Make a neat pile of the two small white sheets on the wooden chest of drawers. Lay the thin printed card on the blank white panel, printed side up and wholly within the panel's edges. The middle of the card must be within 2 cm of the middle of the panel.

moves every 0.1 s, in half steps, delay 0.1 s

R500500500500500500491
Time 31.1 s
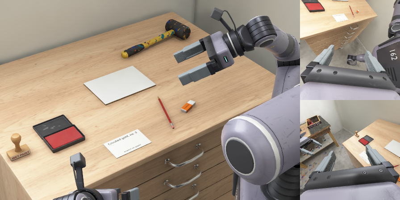C537 R520669511412546492493503600094e606687557 L485707439530559575595474482094e494719348

R494512503501498499500
R485530510503492494500
R472554524504488490500
R461574532505484489500
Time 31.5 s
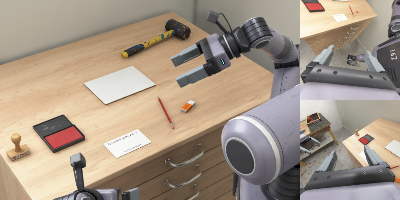C537 R517673513413549490489502599085e604690559 L485707439530559575595474482094e494719348

R456584535507480487500
R452586537507480484500
R452586537507480484500
R455586537507480487500
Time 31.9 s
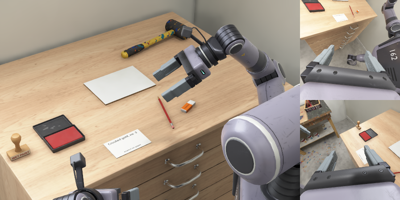C537 R508692520422559480475499597085e593707563 L485707439530559575595474482094e494719348

R456588535507482487500e474554495
R456588533505482486500
R457588531507482487500
R456590530507482487500
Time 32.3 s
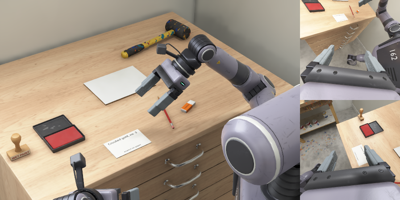C537 R498711528432567471460499592085e587720563 L485707439530559575595474482094e494719348

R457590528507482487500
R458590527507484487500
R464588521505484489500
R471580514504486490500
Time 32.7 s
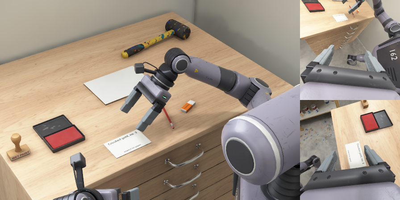C537 R489732534443575466448499585085e584723562 L485707439530559575595474482094e494719348

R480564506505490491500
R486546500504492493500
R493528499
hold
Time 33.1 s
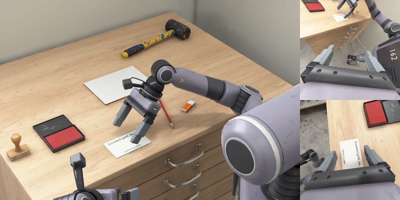C537 R485745534451579464441500581085e578729561 L485707439530559575595474482094e494719348

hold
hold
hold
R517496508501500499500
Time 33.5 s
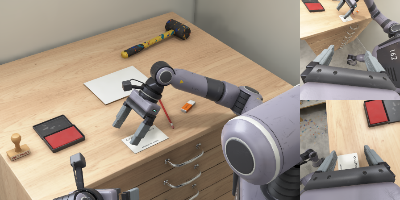C537 R485746534451579464441500581085e578730560 L485707439530559575595474482094e494719348

R536492514504498496500e531480507
R550490520505498494500
R553494522505498494500e553468508
R540504516504498496500e534488502
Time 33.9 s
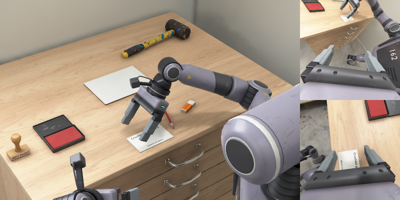C537 R493744538453582466441499581085e585725562 L485707439530559575595474482094e494719348

R523514508503498494500e517502499
R511512502e507506498
Re503502500
hold
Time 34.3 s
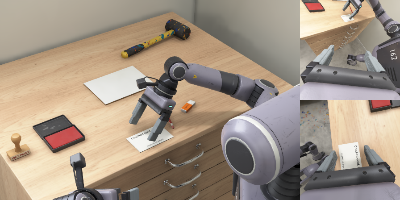C537 R498746540456583467440500580085e590724562 L485707439530559575595474482094e494719348

hold
hold
R501504501
R506506503
R507508501
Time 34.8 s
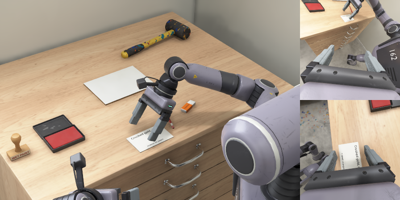C537 R498746540456584467440500580085e590724562 L485707439530559575595474482094e494719348

R507508501500502500500
R506508503
R507508501
R507508501
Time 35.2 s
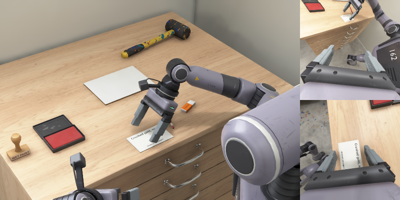C537 R500748540456583467441500581085e591727561 L485707439530559575595474482094e494719348

R507508501
R506508503
R507508501500502500500
R507508501
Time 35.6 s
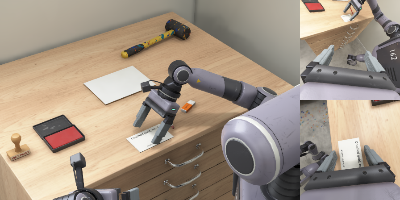C537 R501749541456583467441500581085e592730560 L485707439530559575595474482094e494719348

R506508503
R504508501
R501508499
R499510499
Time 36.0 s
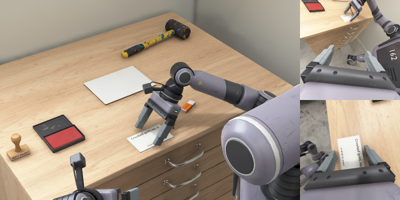C537 R502751541455583468442500581085e593733559 L485707439530559575595474482094e494719348

R500510500
R500510500
R500500500
hold
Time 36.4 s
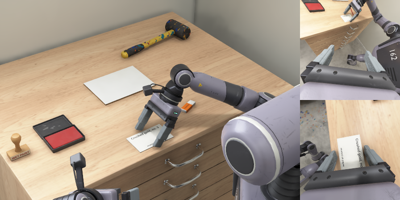C537 R502753541455583468442500581085e593734559 L485707439530559575595474482094e494719348

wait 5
R500502500
R500502500500500500488
hold
hold
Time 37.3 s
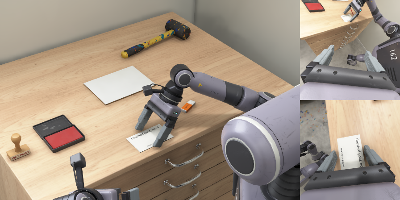C537 R502753541455583468442500581085e593734559 L485707439530559575595474482094e494719348

hold
R499502501
hold
hold
R495486509500506500500
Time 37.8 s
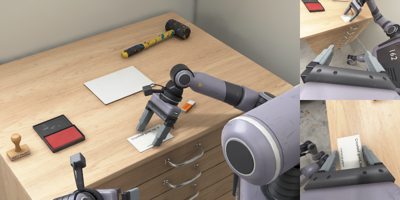C537 R502753541456583467441500581074e593734559 L485707439530559575595474482094e494719348

R488468522500512500500
R473456549500522503500
R460458572500528503500
R457470578500530500500
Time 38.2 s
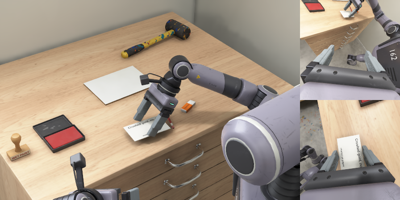C537 R498746548451583473452500587074e592729561 L485707439530559575595474482094e494719348

R461478576500532500500e486450509
R466484578501534501500e473492502
R464490579500536503500
R466494575499536501500
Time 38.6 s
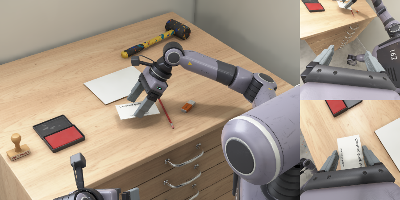C537 R490742565447583486474500597074e588719563 L485707439530559575595474482094e494719348

R470494570500536500500
R472496567500538500500
R474496566501538501500
R477498563501536501500
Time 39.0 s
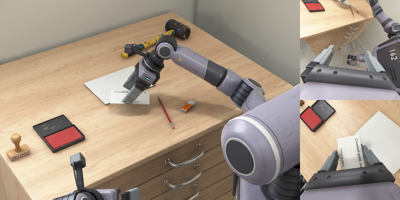C537 R484741580445583500501500600074e579723562 L485707439530559575595474482094e494719348

R478498562500536500500
R479500560500538500500
R482500557500538500500
R485502557501536501500
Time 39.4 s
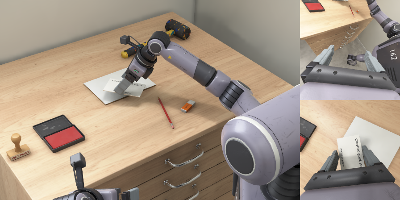C537 R479741594447584516528500596074e570725560 L485707439530559575595474482094e494719348

R486502556501536501500
R488504554500536500500
R490508551500538500500
R493512548500538500500
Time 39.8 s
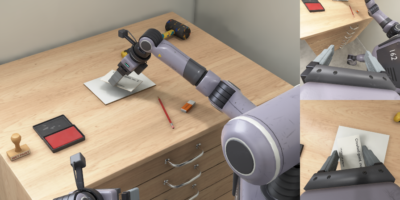C537 R476741606454584529553500585074e562723558 L485707439530559575595474482094e494719348

R494516547501536501500
R497522538501534501500
R501526528500530500500
R502524516500524500500
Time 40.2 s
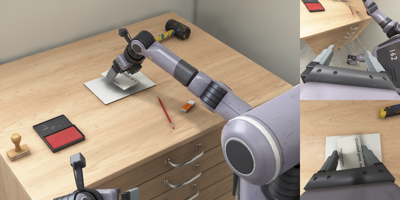C537 R475745615463583541574500568074e555722556 L485707439530559575595474482094e494719348

R502520507500518500500
R501514501500510500500
hold
hold
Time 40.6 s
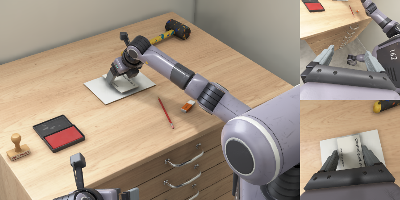C537 R476749616468583545581500559074e553723555 L485707439530559575595474482094e494719348

hold
R499502499
R499506499
R499508499
R498508496
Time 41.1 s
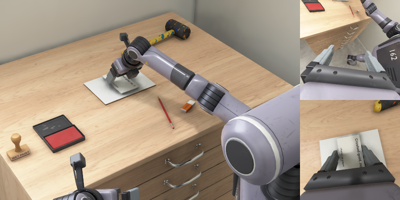C537 R476750616468583545581499559074e553723555 L485707439530559575595474482094e494719348

R498508496499500501500
R500508500
R501508501
R500510500
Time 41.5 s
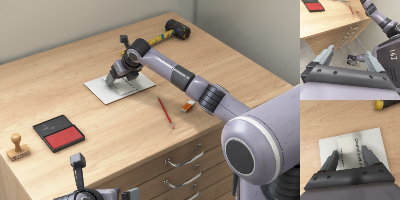C537 R475751615467583545581500559074e553724555 L485707439530559575595474482094e494719348

R500500500
hold
hold
hold
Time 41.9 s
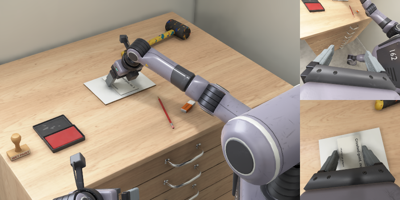C537 R475751616467583545581500559074e553724555 L485707439530559575595474482094e494719348

hold
hold
R500500500500500500520
hold
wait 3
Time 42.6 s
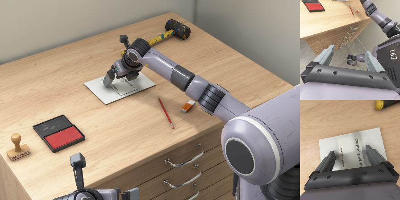C537 R475751615467583545581500559094e553724555 L485707439530559575595474482094e494719348

hold
R501494499
R503478497
R507456493
R514432483
R522424474
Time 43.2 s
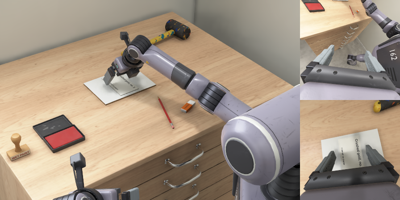C537 R476747615467583545581500559094e553723555 L485707439530559575595474482094e494719348

R525432471499500499500
R523450472
R519464477
R514478483
